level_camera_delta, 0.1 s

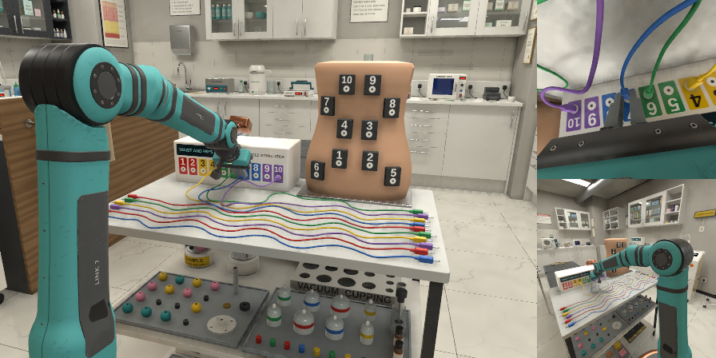R -89 350 1293, 22 70 68, -95 0 31, 12. Camera 411, 0 27 96, 100 0 0

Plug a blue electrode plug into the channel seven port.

R503500511500500500488
